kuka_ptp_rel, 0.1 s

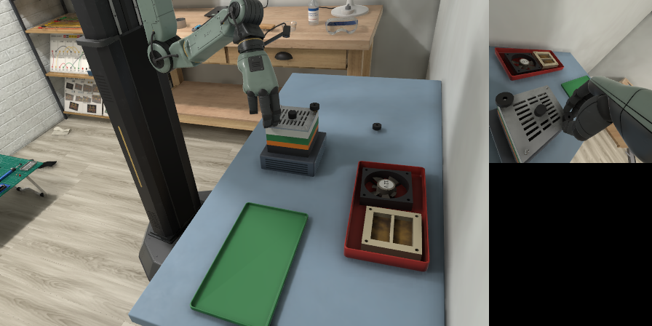R joints 4 -7 127 -27 -94 42, 471 -108 151, 1 1 -100, 58 -81 0, 16, tips 18 38 148, 31 73 149, 8 74 150, -13 51 68. Torso joints 757. Camera 876 -818 623, -46 66 -60, 86 50 -12

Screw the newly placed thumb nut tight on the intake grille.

PTP_REL {A1 -1.32, A2 1.23, A3 -1.30, A4 -2.60, A5 -2.98, A6 5.12}
GRIP(2.2)
SET_thumb({thumb_x -2.0, thumb_y -6.9, thumb_z 2.0})
SET_index({index_x 1.7, index_y 3.0, index_z 0.9})
SET_middle({middle_x 0.1, middle_y 3.0, middle_z 1.9})
